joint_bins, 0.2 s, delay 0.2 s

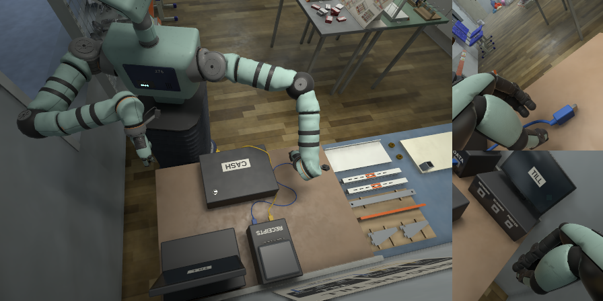R joints 89 32 -64 123 93 -118 123, 398 43 243, 0 0 -100, 94 34 0, 0, tips 10 36 102, 18 40 105, 3 42 106. L joints 50 94 -82 78 -109 109 -22, 264 609 57, -6 17 -98, 95 32 0, 26, tips 12 -20 104, 18 -59 105, 4 -59 105. Torso joints 244. Base. Camera 721 319 926, -49 -2 -87, -8 100 2

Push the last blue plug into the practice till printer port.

128 128 128 128 128 128 128 0 128 128 128 128 128 128 128 128 128 121 123 128 112 136 121 113 84 128 128 128 128 128 128 128 128 128 128 128 128 128
